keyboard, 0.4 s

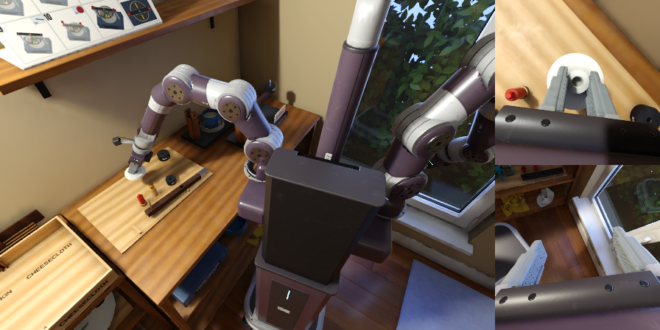R 567 596 628, -14 73 67, 72 -38 58, 94. L -483 727 707, -54 84 0, 0 0 100, 29. Base. Camera 848, -1 71 70, 100 2 0

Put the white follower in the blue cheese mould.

L> d78 r20 w54 e6 x28
